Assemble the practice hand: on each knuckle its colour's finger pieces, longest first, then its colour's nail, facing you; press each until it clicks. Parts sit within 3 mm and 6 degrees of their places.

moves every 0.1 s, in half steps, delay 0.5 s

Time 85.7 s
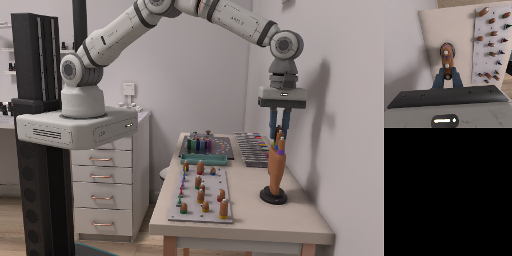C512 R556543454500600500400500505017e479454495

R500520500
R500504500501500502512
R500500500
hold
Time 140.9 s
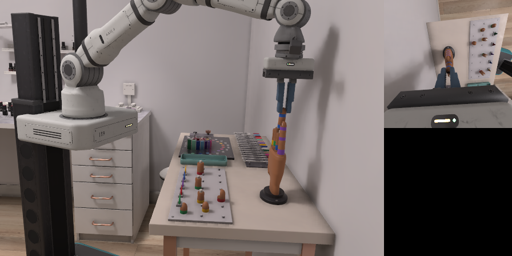C512 R556525448501600500400501505009e476452493

R500524500
R500530500
hold
hold
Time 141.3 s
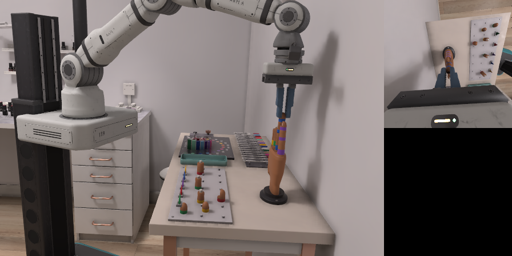C512 R556528448501600500400501505009e476452493

R500514500
R500500500501500504512
R500498500
hold
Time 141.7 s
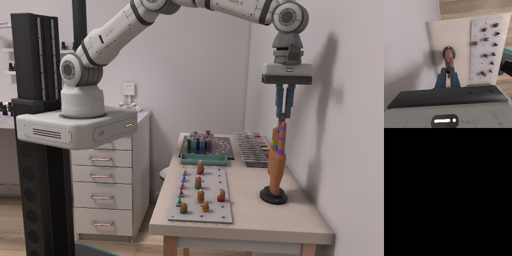C512 R556528448502600499400502505009e476452493

hold
hold
hold
R492472500
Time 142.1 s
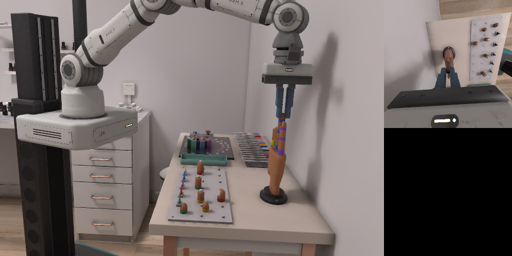C512 R556528448501600499400501505009e476452493

R477452499
R439466498499502498503
R403506492502504499500
R393544479502506499500
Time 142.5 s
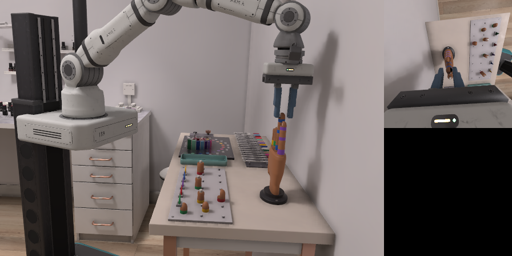C512 R556528448500600500400500505021e476452493

R403570465501508502500
R414586457501508502500
R418588456501510502500
R417588454500510500500
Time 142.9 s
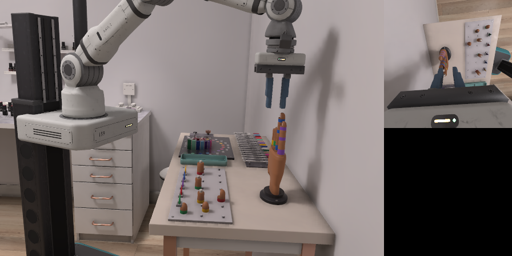C512 R548522447501600499400501506024e472446494

R419588454498510501500
R421588453498508501500
R421588455500508500500
R424584458500508500500
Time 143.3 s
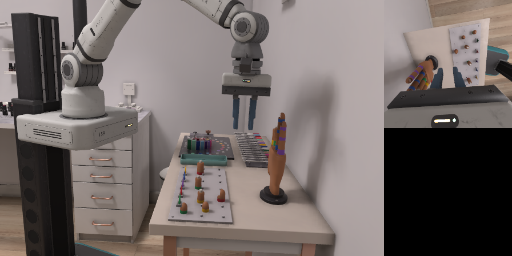C512 R528537440501600500401500512024e462438492

R431574460
R446558468499504502500
R462542478
R480522489
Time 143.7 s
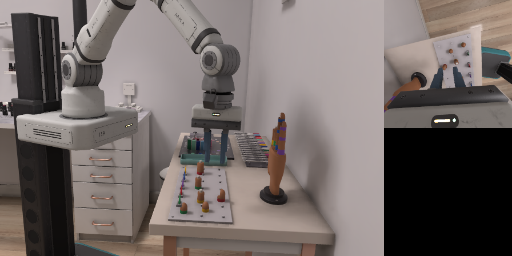C512 R512555431500600500402500518024e458441484

R493506496
hold
hold
R499516504
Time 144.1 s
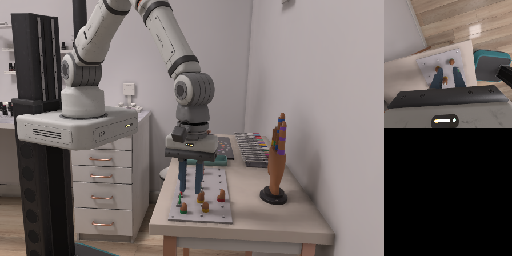C512 R499570423500600500402500522024e456446475

R498530507
R497534505
R500526500
R500514500
hold
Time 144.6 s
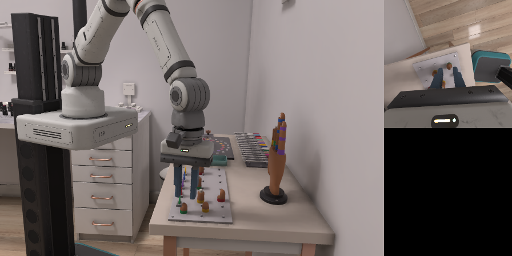C512 R497571422499600500403500522024e455447473

hold
R500500500501500498488
R500500500
R498500501500500500500
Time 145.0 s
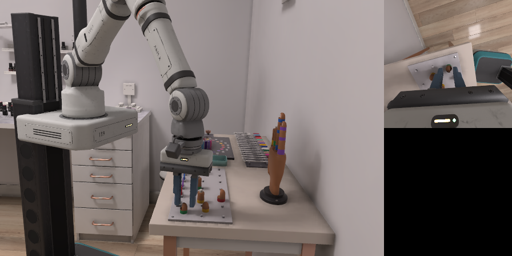C512 R497577423499600500403499522024e457450471

hold
R500502500
R500508500
R500510500500500500488
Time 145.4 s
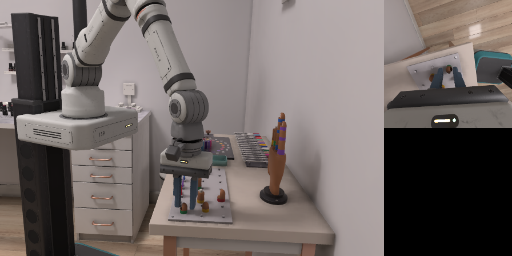C512 R497578423500600500402500522024e457451471

hold
hold
hold
hold
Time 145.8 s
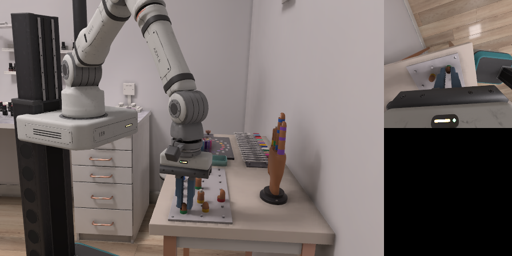C512 R497578423500600500402500522012e457451471

hold
R500478500
R501452504500504500500
R504434520500526500500
R504438541500552500500
R508458554500574500500
R509482562500588500500
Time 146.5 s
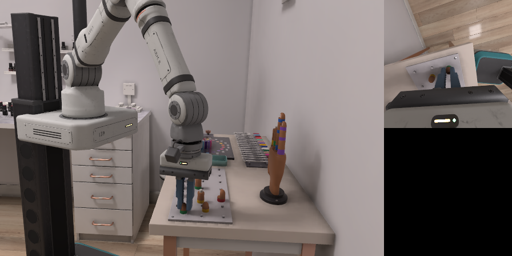C512 R497579423500600500402500522010e457451471

R509494564500596500500
R508496560501598502500
R508496560500598500500
R508496560500598500500
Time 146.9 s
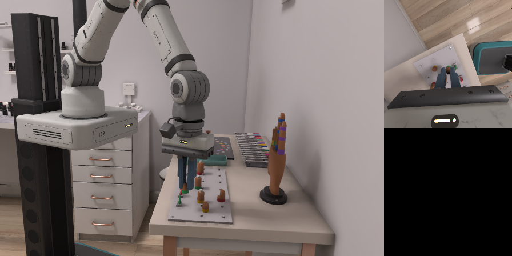C512 R498567428500600500411500545010e454444476

R509496564500596500500
R510494566500592500500
R508496560500574500500
R506496548500552500500
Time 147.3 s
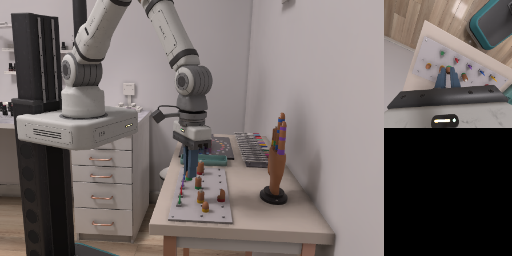C512 R500565441500600500459500591010e455438484

R502498529500528500500
hold
hold
R500500500
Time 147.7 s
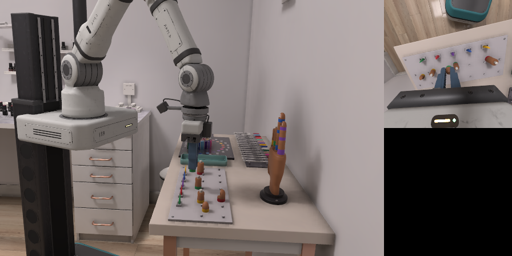C512 R502564454500600500524500597010e456434491

R502502499
R508506498
R515510493
R517514493
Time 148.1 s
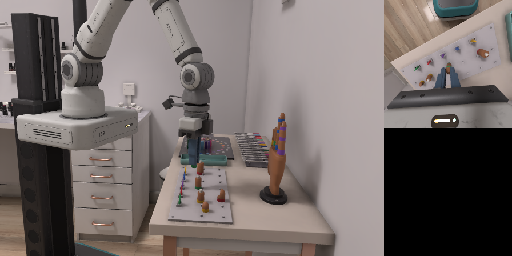C512 R502564459500600499540500592010e456432494

R513516494
R507516496
R502516499
R500516500
R500514500
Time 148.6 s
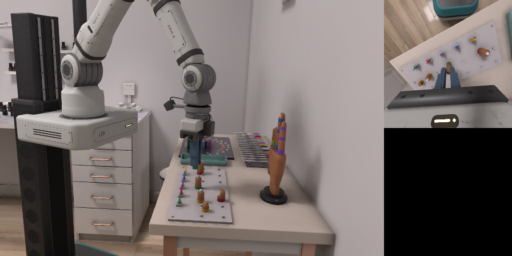C512 R504565459500600500540500592010e458434494

R500514500
R500514500
hold
hold
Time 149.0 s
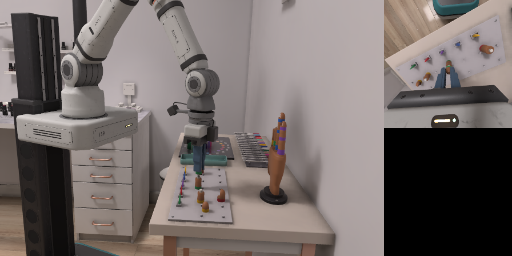C512 R505569458500600500540500592010e460436492

R500512500
R500518500
R500524500
R500528500
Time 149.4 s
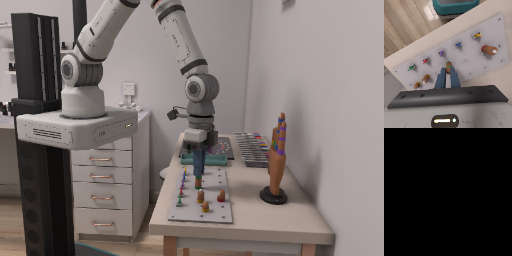C512 R506571458500600499540500592010e461438491

R500528500
hold
hold
R500514500
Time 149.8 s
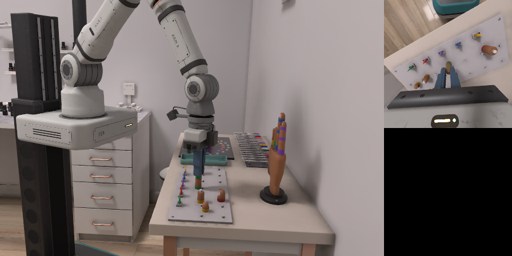C512 R506571458501600499540500592010e462438491

R500504500502494501500
R500502500502454501500
R501502502500410500500
R501502502500384500500
R502502501502380499500
R501502502502380499500
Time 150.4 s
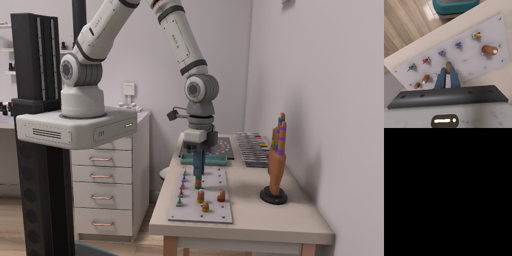C512 R506572458501600499540500592010e462438491

R501502502500380500500
R501502504500380500500
R501502504502380499500
R499502502502380499500
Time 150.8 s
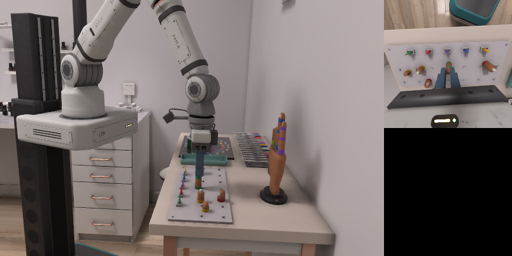C512 R506572458500600499489501599010e462438491

R499502502500388500500
R499502502500428500500
hold
hold
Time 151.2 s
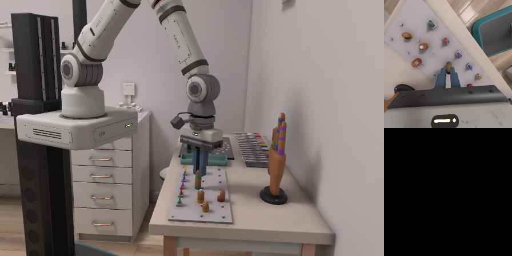C512 R506572458500600499418500557010e462438491

R500502500501500502500
hold
hold
R502474499
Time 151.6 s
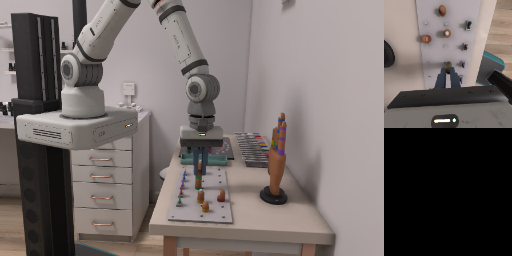C512 R506572459500600500400500491010e462438492

R508442498500502500500
R530414495499506498500
R552404492500508500500
R569400491500510500500
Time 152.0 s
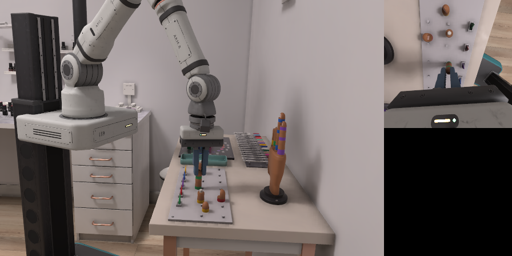C512 R506572459500600500401500485010e462438492

R572400490500512500500
R572400490500512500500
R574400490500512500500
R577402491500512500500
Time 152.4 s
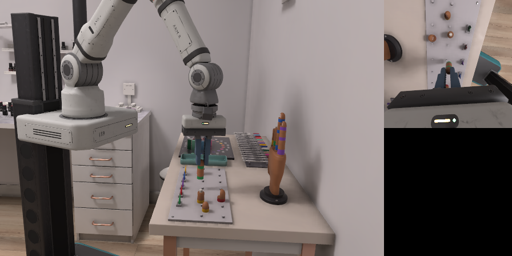C512 R509561458500600500401500487010e458434495

R579408490500512500500
R583426491500510500500
R586446493500508500500
R575470494
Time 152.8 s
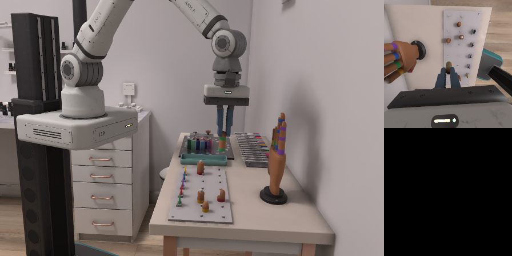C512 R523541456500600500400500495010e458431499

R557488495
R530498497
hold
hold
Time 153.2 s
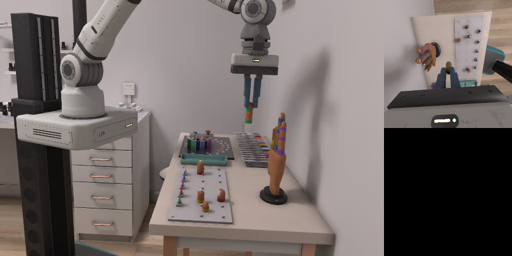C512 R539522455500600500400500503010e463435500

hold
hold
R513506500
R523512499499502498500
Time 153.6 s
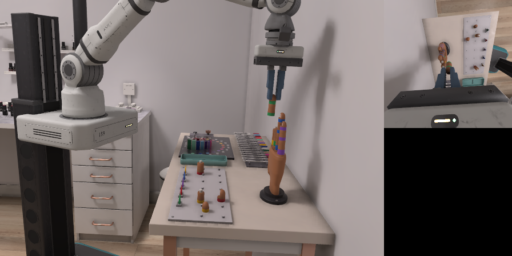C512 R551518454499600500400499505010e471443498

R527518500
R521520500
R511520501
R504522501
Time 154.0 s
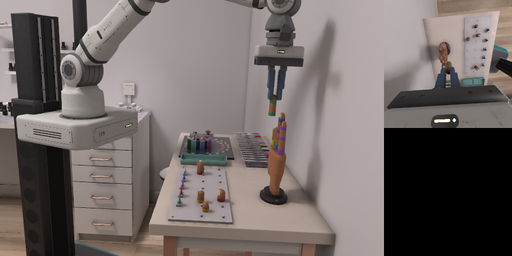C512 R551518454500600500400500505010e471443498

R500518500
R498514501
R498510501
R500510500
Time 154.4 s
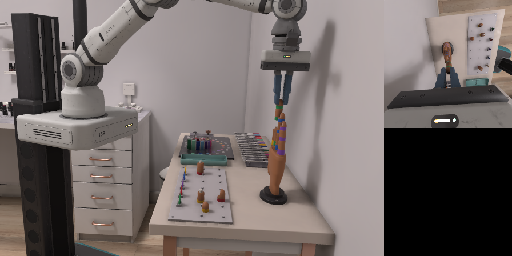C512 R556521454500600500400500506010e475448497

R500514500
R500522500
R500532500
R499540498
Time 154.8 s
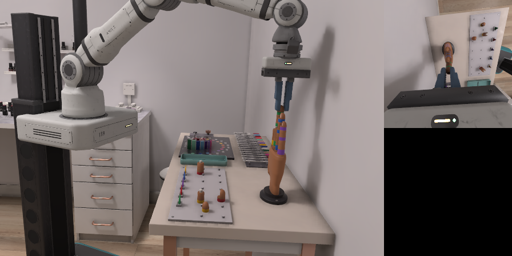C512 R556524454500600500400500505010e475449497

R500540500
hold
hold
R500520500
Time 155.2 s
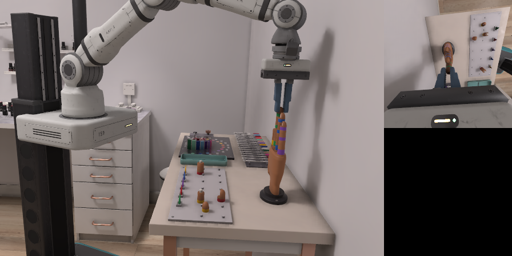C512 R556525454501600499400501505010e476449497

R499502498503500503512
R500498500
R500498500
hold
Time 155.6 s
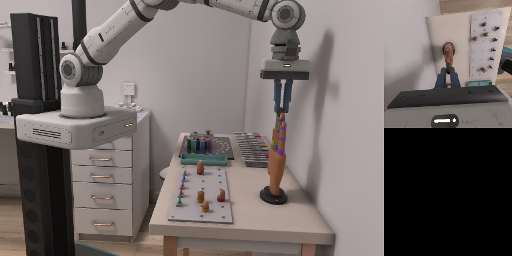C512 R556526454502600499400502505010e476449497

hold
hold
hold
hold
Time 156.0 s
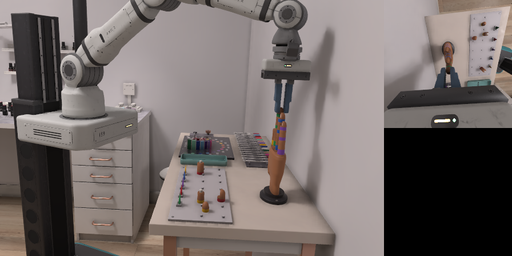C512 R556526454501600500400501506015e475449496

R496474499
R483452499500498500500
R448462499500488500500
R413498497500474500500
R412530487500446500500
R432546475500420500500
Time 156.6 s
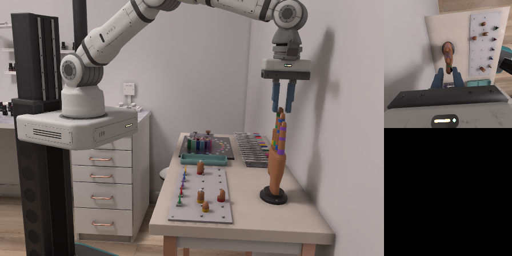C512 R556525454500600500400500505022e476449496

R454554472501404502500
R464552471500400500500
R469546474500400500500
R470544476500400500500
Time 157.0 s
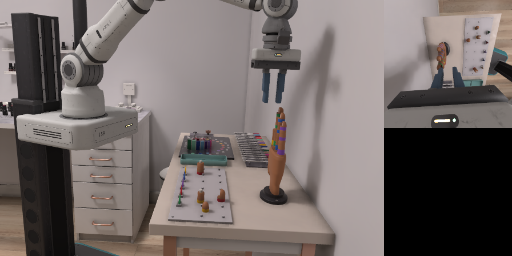C512 R547520453501600500400501497022e468440498

R474542477500400500500
R475542479500400500500
R475540479500400500500
R475540479500400500500
